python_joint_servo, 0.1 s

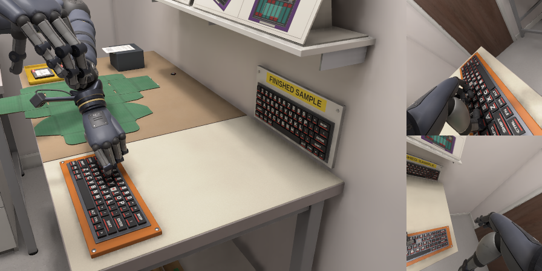R joints 110 13 -80 96 -106 97 -100, 517 34 312, 0 0 -100, 100 0 0, 96, tips 15 -12 123, 21 106 124, 4 106 125, -13 107 122, -28 104 102. L joints 71 70 -92 125 53 -40 22, 460 210 18, 11 2 -99, -72 69 -6, 16, tips 17 -25 108, 17 -68 108, 6 -44 74, -10 -40 66, -22 -39 60. Torso joints 674. Base. Camera 891 -381 485, -29 83 -47, 95 33 0
right.servo_j([1.920, 0.231, -1.404, 1.674, -1.849, 1.693, -1.740])
right.gripper.move(0.096)
right.move_thumb(0.015, -0.012, 0.123)
right.move_index(0.021, 0.106, 0.124)
right.move_middle(0.004, 0.106, 0.125)
right.move_ring(-0.013, 0.107, 0.122)
right.move_little(-0.028, 0.104, 0.102)
left.servo_j([1.235, 1.229, -1.608, 2.183, 0.922, -0.695, 0.392])
left.gripper.move(0.016)
left.move_thumb(0.017, -0.025, 0.108)
left.move_index(0.017, -0.068, 0.108)
left.move_middle(0.006, -0.044, 0.074)
left.move_ring(-0.010, -0.040, 0.066)
left.move_little(-0.022, -0.039, 0.060)
torso.move(0.674)
base.move(0.000, 0.000, 0.000)

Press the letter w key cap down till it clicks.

left.servo_j([1.272, 1.251, -1.590, 2.201, 0.984, -0.761, 0.386])
left.move_index(0.016, -0.068, 0.108)
left.move_ring(-0.010, -0.040, 0.065)
base.move(0.000, 0.000, 0.001)
